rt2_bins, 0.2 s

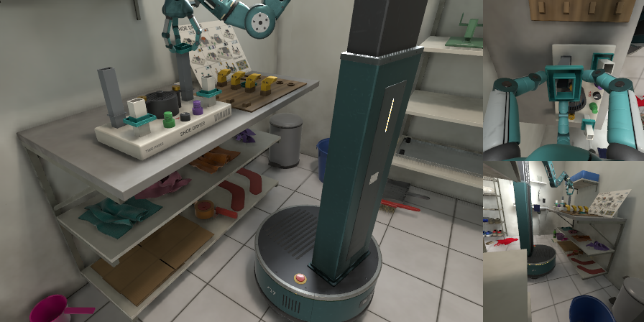R 423 312 1042, 11 -5 -99, -96 25 -12, 62, tips 0 -39 152, 36 21 152, -33 19 152. Base. Camera -526 814 1199, 68 -53 -50, -63 -78 -2

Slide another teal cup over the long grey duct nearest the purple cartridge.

0 129 127 126 128 128 125 172 128 128 128 128 128 128 127 128 129 128 128 128
